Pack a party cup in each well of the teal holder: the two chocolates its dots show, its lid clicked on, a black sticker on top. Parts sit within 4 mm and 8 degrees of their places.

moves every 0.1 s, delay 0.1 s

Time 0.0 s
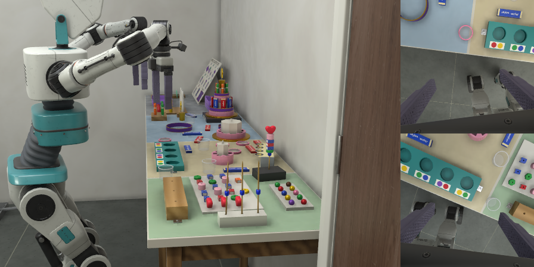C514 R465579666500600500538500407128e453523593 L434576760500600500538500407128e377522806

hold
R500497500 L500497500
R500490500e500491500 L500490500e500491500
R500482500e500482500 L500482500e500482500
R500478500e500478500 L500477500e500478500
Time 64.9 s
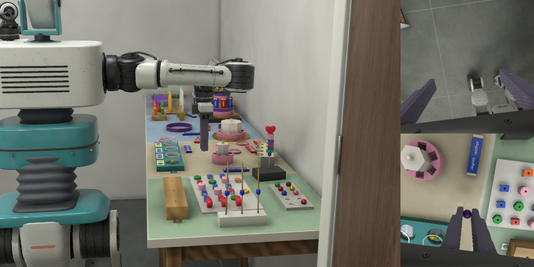C514 R501618659500600500512500401017e528543586 L336565660500600500599500513128e276510616

R467500541
R467500541
R467500541
R466501541e479492548
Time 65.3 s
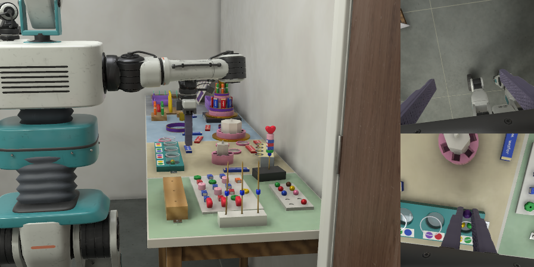C514 R487618677500600500512500401017e524540609 L336565660500600500599500513128e276510616

R468506540
R471511537
R479518526
R489520514
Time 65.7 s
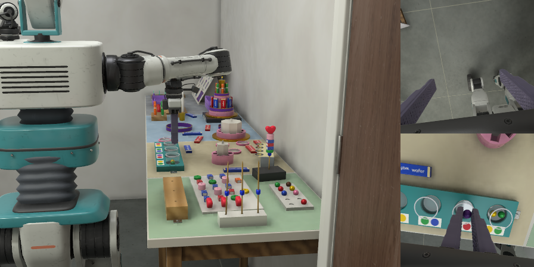C514 R473622694500600500512500401017e514538630 L336565660500600500599500513128e276510616

R497513505
hold
hold
hold
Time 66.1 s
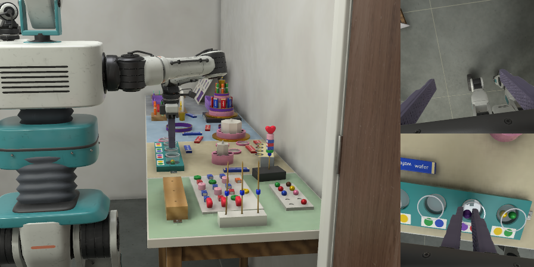C514 R472626696500600500512500401017e510539634 L336565660500600500599500513128e276510616

R500500500
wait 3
R499500499500500500511
hold
R500499500
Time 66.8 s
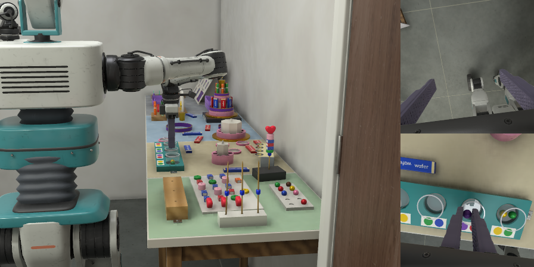C514 R471626696500600500512500401017e510539634 L336565660500600500599500513128e276510616

hold
hold
hold
hold
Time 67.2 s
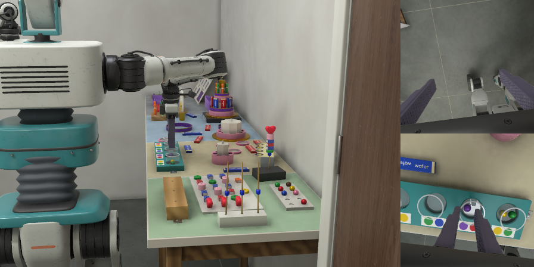C514 R471626696500600501512501401028e510539634 L336565660500600500599500513128e276510616

hold
hold
R500497500
R501492499
R506488492
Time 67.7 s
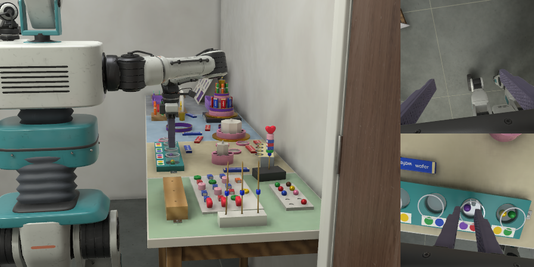C514 R471625696500600501512501401028e511539634 L336565660500600500599500513128e276510616

R513486484
R524488474
R532493465
R535498460
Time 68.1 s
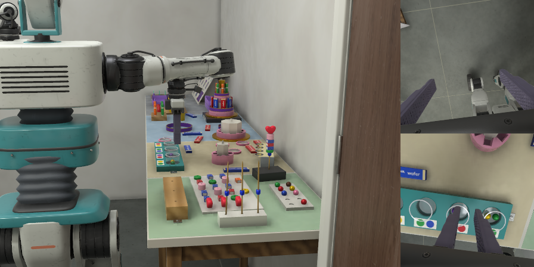C514 R479620687500600501512501401028e516538626 L336565660500600500599500513128e276510616

R535499460
R535500460
R535500460
R536500460
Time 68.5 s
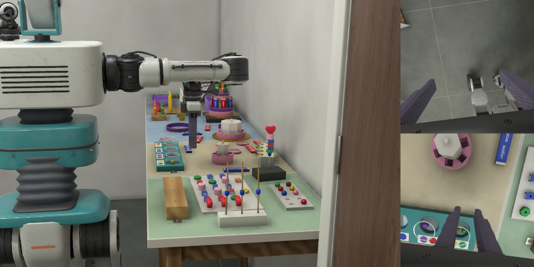C514 R495619669500600501512501401028e525540604 L336565660500600500599500513128e276510616

R536500460e503509450
R535500460e500511450
R535500460e496510452
R536500460
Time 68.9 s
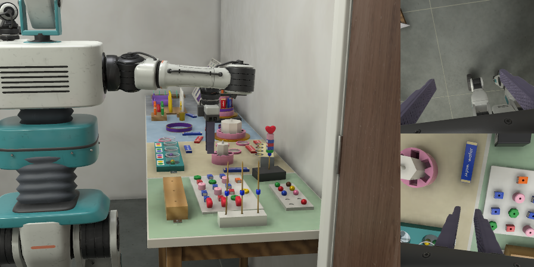C514 R510619652500600501512501401028e527544581 L336565660500600500599500513128e276510616

R535501460
R535500460
R536500460e487504462
R536500460e487503468
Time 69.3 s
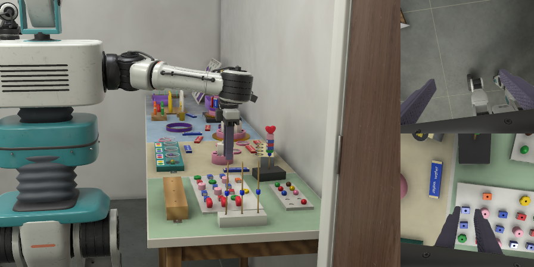C514 R526619635500600501512501401028e523546561 L336565660500600500599500513128e276510616

R536500460e486503470
R536499460e486501473
R535500461499500499500e487499477
R535500460e489498482
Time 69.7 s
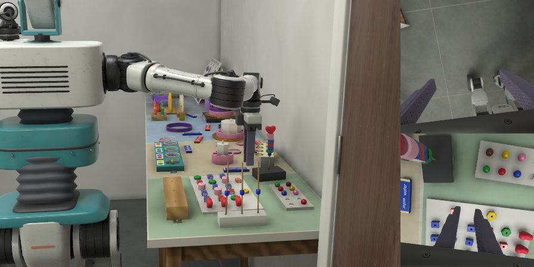C514 R543619615500600501512501401028e516548545 L336565660500600500599500513128e276510616

R536500460e489498483
R536500460e491499487
R535500461e493498490
R535500461e495498493
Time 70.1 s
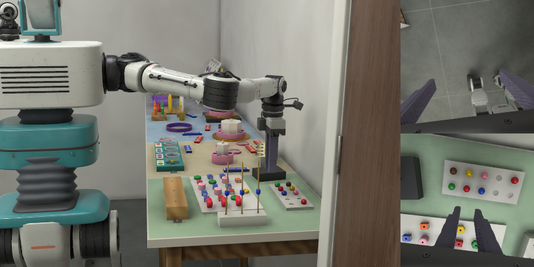C514 R557619599500600500512500401028e512547540 L336565660500600500599500513128e276510616

R535501460e498499497
R535506461e499503500
R532512465
R522518475
